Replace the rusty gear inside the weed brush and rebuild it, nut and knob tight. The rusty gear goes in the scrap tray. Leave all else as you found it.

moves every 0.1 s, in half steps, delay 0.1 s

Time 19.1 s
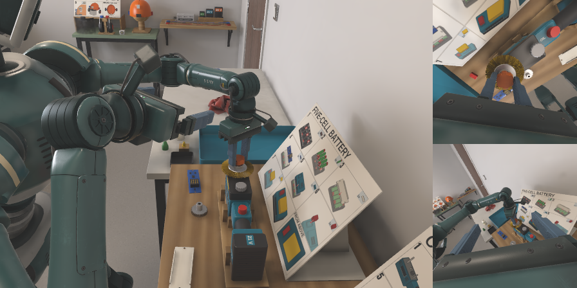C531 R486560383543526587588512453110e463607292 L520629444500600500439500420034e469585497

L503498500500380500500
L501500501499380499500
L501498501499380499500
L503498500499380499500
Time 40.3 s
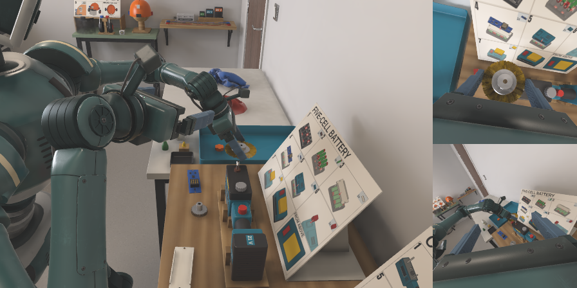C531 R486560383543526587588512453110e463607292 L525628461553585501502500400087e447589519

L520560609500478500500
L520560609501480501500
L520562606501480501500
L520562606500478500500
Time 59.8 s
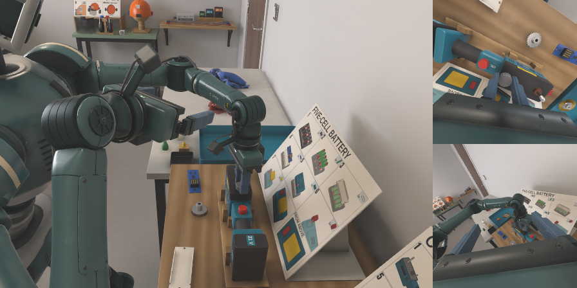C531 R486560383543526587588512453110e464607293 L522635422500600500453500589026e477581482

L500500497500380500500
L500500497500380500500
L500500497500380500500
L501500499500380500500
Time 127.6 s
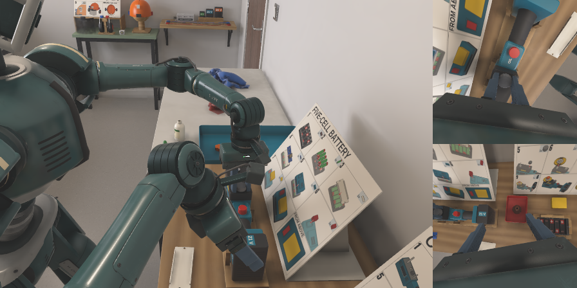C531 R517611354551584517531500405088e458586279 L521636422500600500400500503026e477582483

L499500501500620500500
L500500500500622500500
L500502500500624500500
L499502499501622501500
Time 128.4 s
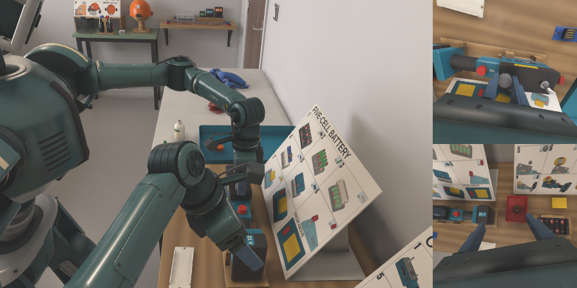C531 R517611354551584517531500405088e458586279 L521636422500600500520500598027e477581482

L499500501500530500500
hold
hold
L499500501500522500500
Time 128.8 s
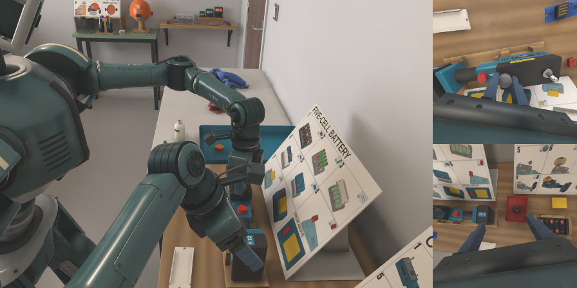C531 R517611354551584517531500405088e458586279 L521636422500600500533500594026e477581483

L499500501500542500500
L499500501500534500500
hold
hold
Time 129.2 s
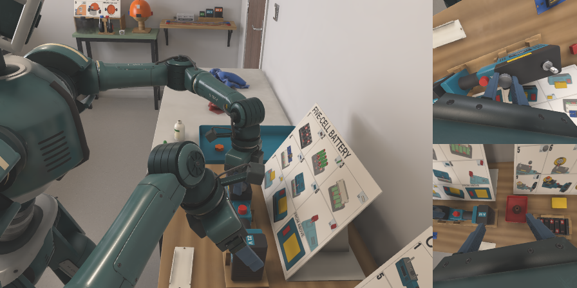C531 R517611354551584517531500405088e458586279 L521636422500600500551500586026e477581483

L499500501500524500500
L499500501500544500500
L499500501500534500500
hold
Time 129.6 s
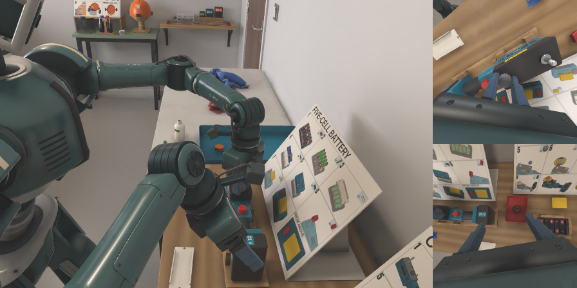C531 R517611354551584517531500405088e458586279 L521636422500600500567500574026e477581483

hold
L499500501500502500510
hold
hold
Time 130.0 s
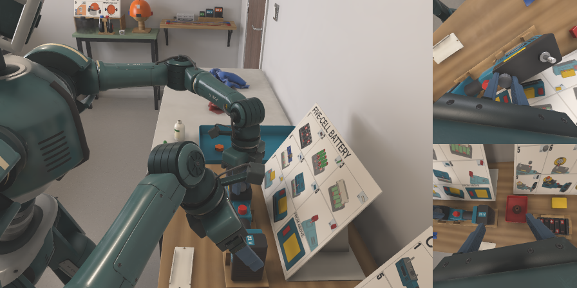C531 R517611354551584517531500405088e458586279 L521636422500600500569500573035e477581483

L500500500
L501500499500492500500
L501500499500452500500
L500500500500408500500e500496500
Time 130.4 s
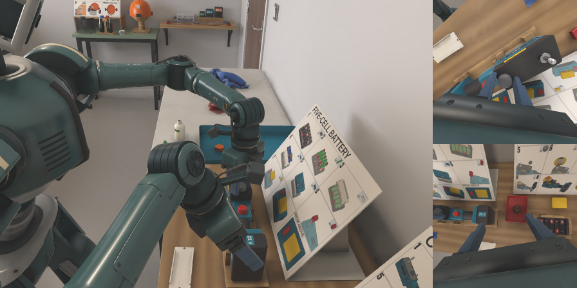C531 R517611354551584517531500405088e458586279 L521636422500600500557500582036e477581483

L500500500500386500500
L500500500500384500500
L500502500500384500500
L500500500500382500500
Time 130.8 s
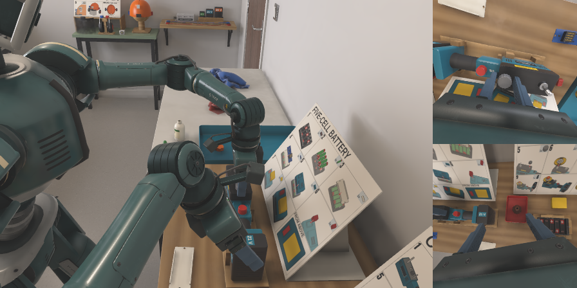C531 R517611354551584517531500405088e458585279 L521636422500600500476500597036e477580482

L500500500500382500500
L500500500500384500500
L500500500500384500500
L500500500500390500464
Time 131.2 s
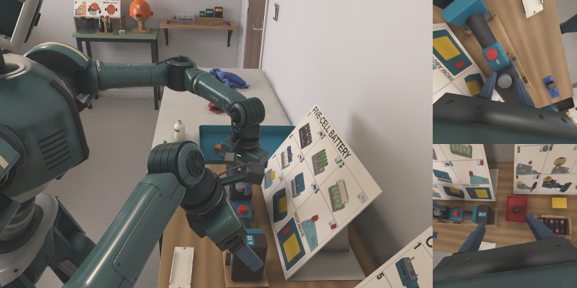C531 R517611354551584517531500405088e458585279 L521636422500600500410500544036e477581482

L500500500500430500500
hold
hold
L500500500500508500500
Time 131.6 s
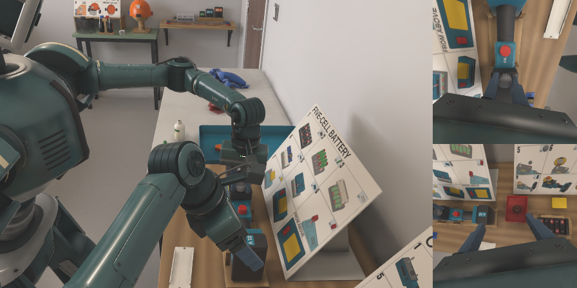C531 R517611354551584517531500405088e458585279 L521636422500600500401500515026e477582482

L500500500500548500500
L500500500500594500500
L500500500500616500500
L499500501500620500500
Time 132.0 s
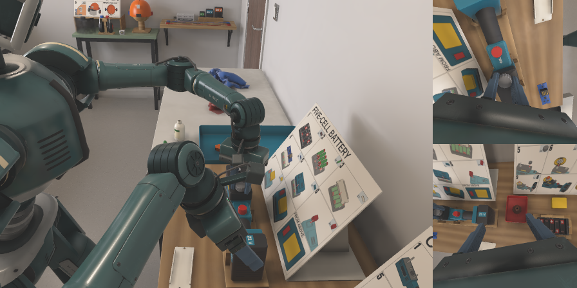C531 R517611354551584517531500405088e458585279 L521636422500600500423500564027e477581482

L499500499500622500500
L499502501500622500500
L501502501500620500500
L501502501500614500500
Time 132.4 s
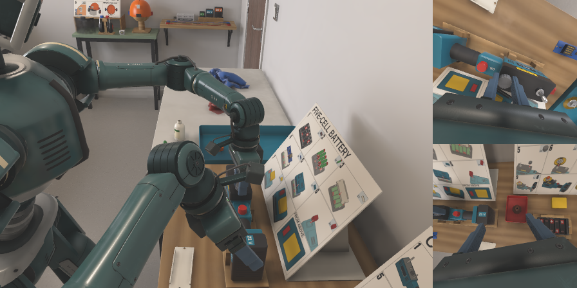C531 R517611354551584517531500405088e458585279 L521636422500600500500500600027e477581483

L500502500500574500500
L500502500500530500500
hold
hold
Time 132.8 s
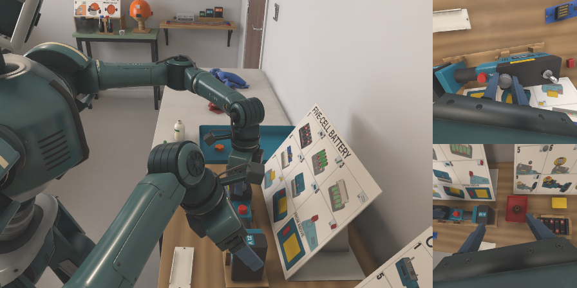C531 R517611354551584517531500405088e458585279 L521636422500600500532500595026e477581483

L500500500500524500500
L500500500500544500500
L500500500500536500500
hold
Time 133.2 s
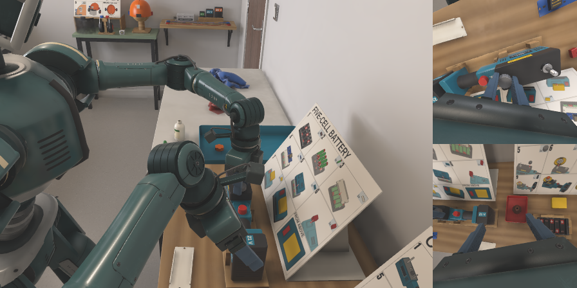C531 R517611354551584517531500405088e458585279 L521636422500600500550500586026e477580483

hold
L501500499500524500500
L501500499499544501500
L500500500499534501500
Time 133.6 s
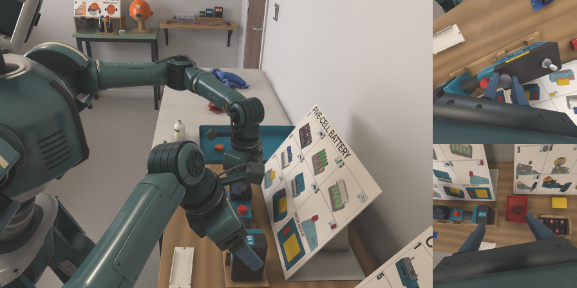C531 R517611354551584517531500405088e458585279 L521636422500600500564500577026e477580483

L501500499500514500500
hold
hold
L503500497500502500510
hold
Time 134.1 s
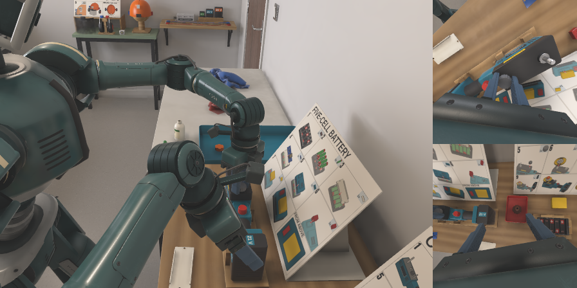C531 R517611354551584517531500405088e458585279 L521636423500600500568500573026e477580483

L501502499
hold
L499502501500474500500
L499500501500428500500
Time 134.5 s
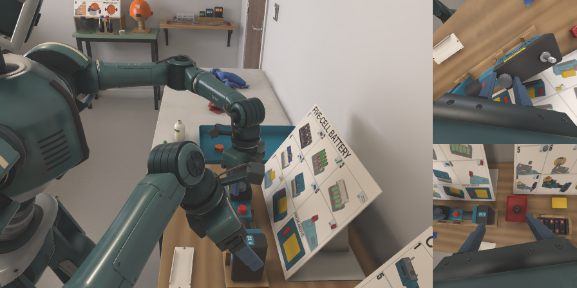C531 R517611354551584517531500405088e458585279 L521636422500600500567500574036e477580482

L499502504500394500500
L499502504500384500500
L499502501500384500500
L499502499500384500500e501494499
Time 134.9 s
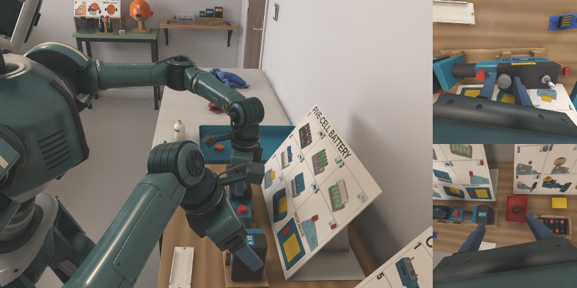C531 R517611354551584517531500405088e458585279 L521636423500600500497500600036e477581483

L499500499500382500500
L500500500500382500500
L503502503500382500500
L501502501500382500500
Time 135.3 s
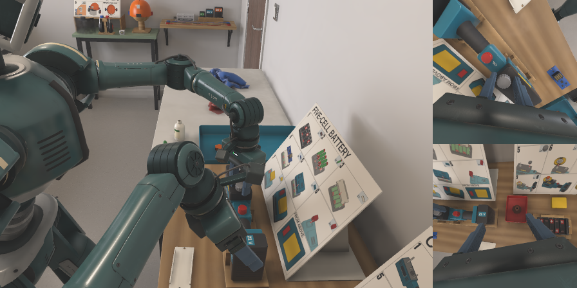C531 R517611354551584517531500405088e458585279 L521636422500600500422500563036e477580483

L501502501500410500464
L501502501500456500500
L501502501500488500500
L497502500
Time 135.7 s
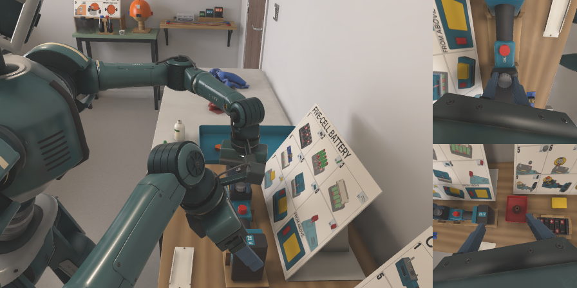C531 R517611354551584517531500405088e458585279 L521636422500600500401500515027e477581483

hold
hold
L497500500500526500500
L497500500500572500500
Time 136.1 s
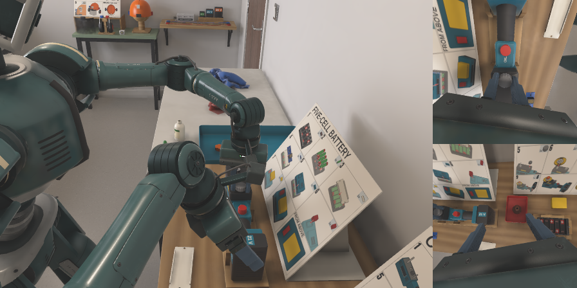C531 R517611354551584517531500405088e458585279 L521636423500600500402500521026e477581483

L497502500499608501500
L497502500501622501500
L496502501501626501500
L497502503500624500500
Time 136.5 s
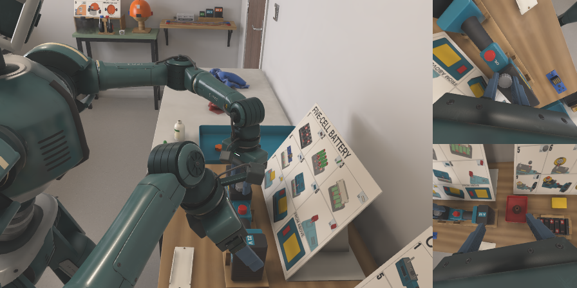C531 R517611354551584517531500405088e458585279 L521636422500600500448500585027e477580483

L497502503500624500500
L500502503501624501500
L500502503501596501500
L500502503500550500500
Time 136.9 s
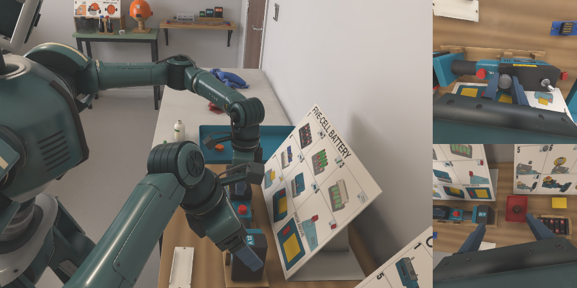C531 R517611354551584517531500405088e458585279 L521636422500600500525500597026e477580483

hold
hold
L500502500500504500510
hold
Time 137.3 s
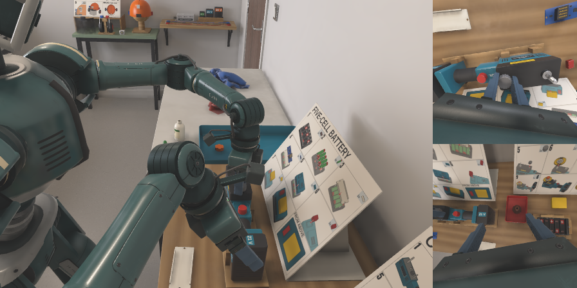C531 R517611354551584517531500405088e458585279 L521636423500600501531499595032e477580483

L500502500
hold
L500498500
L500476500499494499500
L501454504500484497540
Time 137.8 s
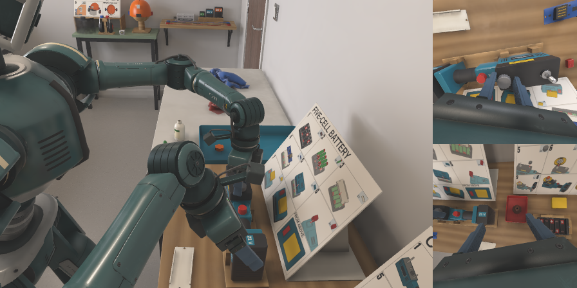C531 R517611354551585517531500405088e458585279 L521635423500600500530500595036e477579483

L505452521501464496540
L506468542503444494540
L511490566503428489540
L514510580501420487540
